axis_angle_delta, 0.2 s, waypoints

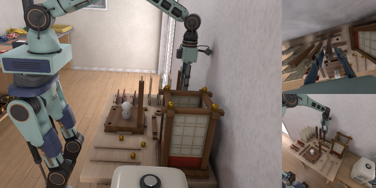R 673 -42 221, 0 0 -100, -1 -100 0, 44. Base. Camera 473 -1001 601, 0 91 -41, 100 2 4

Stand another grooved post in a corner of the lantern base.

position: 0.0 0.0 -5.6; rotation: 0.03 -0.41 -0.91 0.8
base: 0.0 0.0 0.0
